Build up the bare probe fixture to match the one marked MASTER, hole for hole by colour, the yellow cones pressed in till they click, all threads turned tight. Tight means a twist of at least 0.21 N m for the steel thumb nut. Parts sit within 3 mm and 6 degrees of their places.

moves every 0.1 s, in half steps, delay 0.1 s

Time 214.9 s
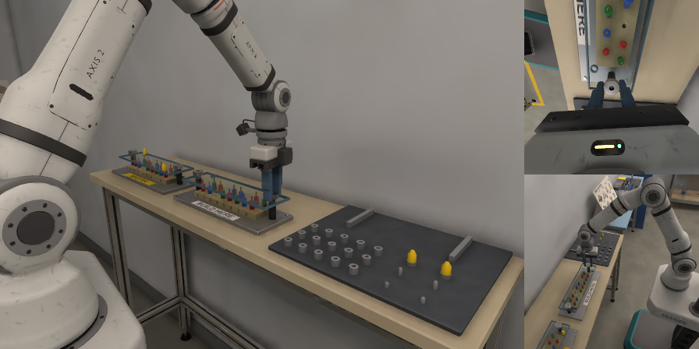C518 R505581458500600500566500575027e459463401

R499500502502618501500
R499500502502620501500
R499500502502620501500
R499500502502620501500
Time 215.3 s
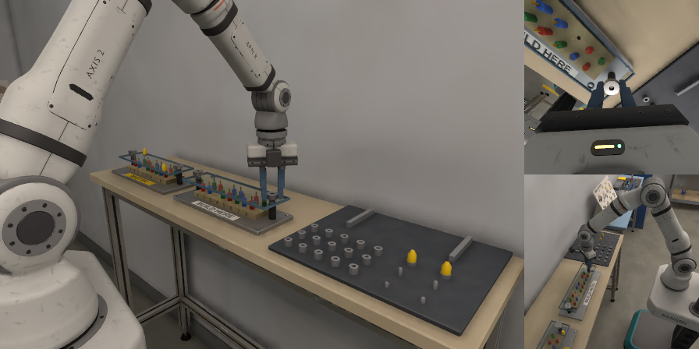C518 R505581457500600500600500497027e459463401

R499500502502620501500
R499500502502618501500
R499500502502618501500
R499500502502618501500
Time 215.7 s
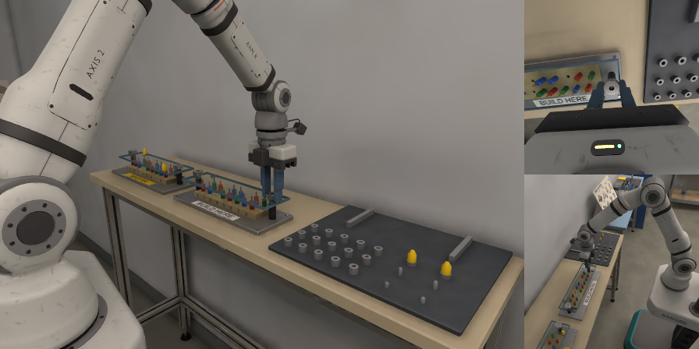C518 R505581458500600500560500420027e459463401

R500500500502618501500
R500500500502618501500
R500500500502618501500
R500500500500618500500
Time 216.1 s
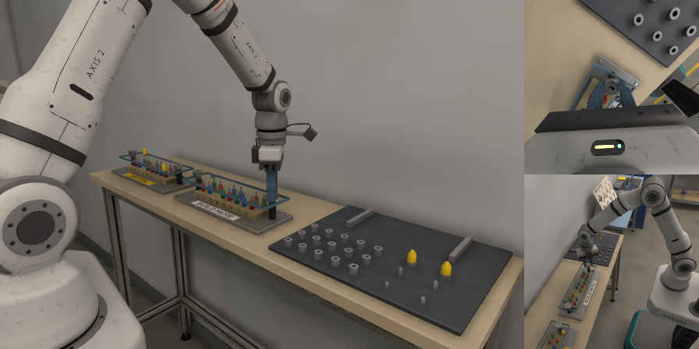C518 R505581458500600500476500403027e459463401

R500500500500620500500
R500500500500620500500
R500500500500618500500
R500500500500618500500
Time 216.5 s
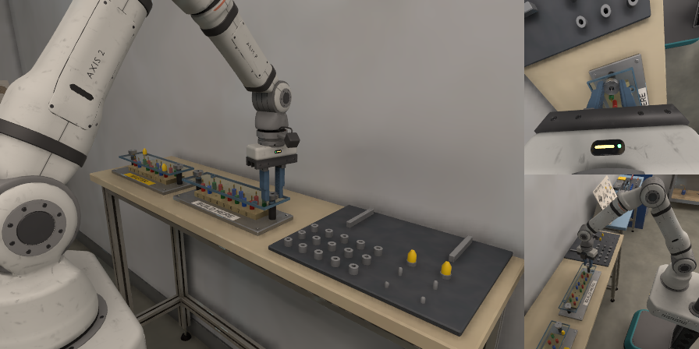C518 R505581458499600500410499457027e459463402

R500500500500618500500
R500500500500592500500
R500500500500546500500
hold
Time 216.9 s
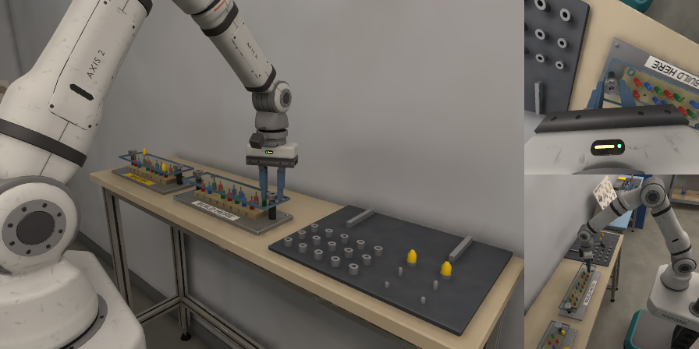C518 R505581458499600500407500536027e459463402

hold
R500500500500500500510
hold
hold
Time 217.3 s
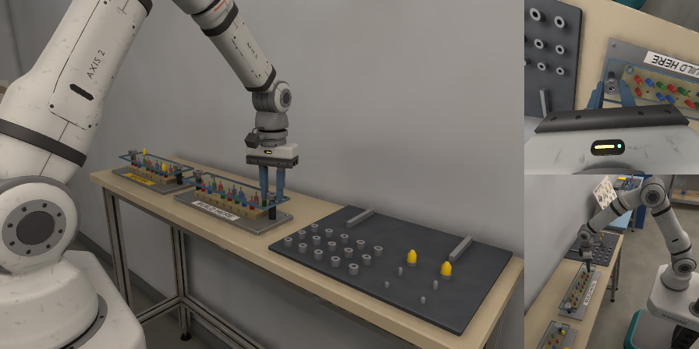C518 R505581458499600500409500541030e459463402

hold
R498500499500490500500
R498500499500450500500
R500498500501406498500
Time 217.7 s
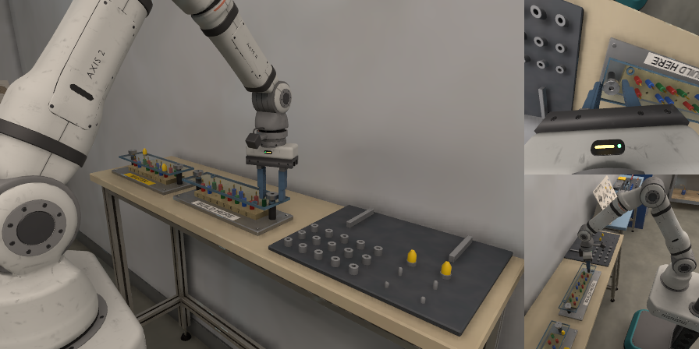C518 R505581458499600500406499534037e459463402

R500498500501386498500
R500500500500382500500
R500500500500382500500
R500500500500382500500
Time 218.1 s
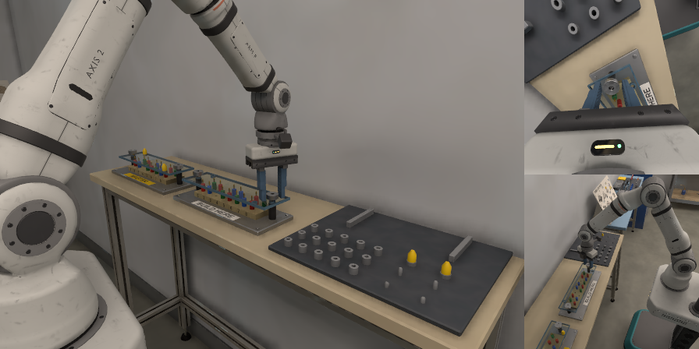C518 R505581458500600500412500453037e459463401

R498500499500382500500
R500500500498382499500
R500500500498382499500
R500500500500382500500
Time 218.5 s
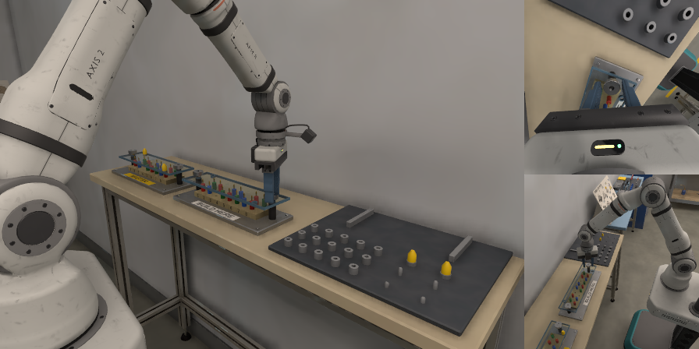C518 R505581458500600500481500402037e459463401

R500500500500382500500
R501498498500382500500
R500498500500382500500
R500500500500382500500
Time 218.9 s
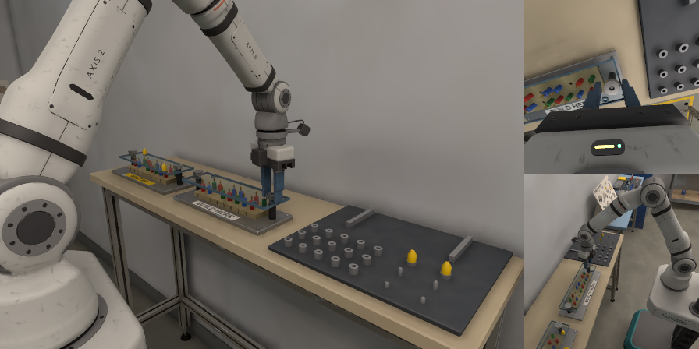C518 R505581458500600500564501423037e459463401

R500500500498382499500
R500500500498382499500
R500500500500382500500
R500500500500382500500
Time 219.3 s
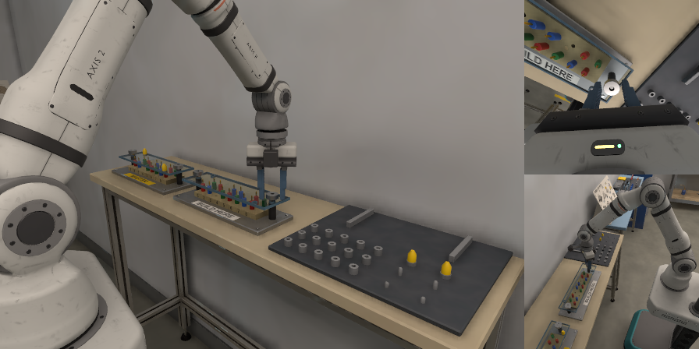C518 R505581458499600500600501500037e459464402

R500500500501382498500
R498500499500380500500
R498498499500380500500
R500498500500382500500
